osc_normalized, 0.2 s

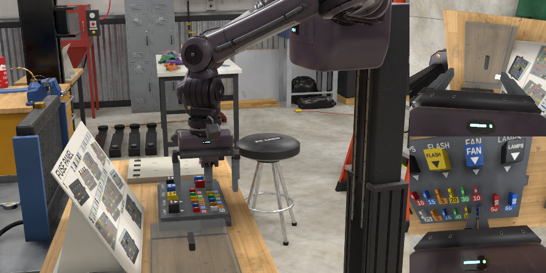R 396 -30 34, 0 0 -100, -12 -99 0, 4. L 475 315 163, 0 0 -100, 99 -12 0, 110. Base. Camera 697 1354 565, -20 -94 -26, -98 22 -3

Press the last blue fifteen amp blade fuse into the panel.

[0.002, 0.002, -0.041, 0.000, 0.000, 0.000, 1.00, -0.002, 0.000, 0.001, 0.000, 0.000, 0.000, -1.00, 0.000, 0.000, 0.000]
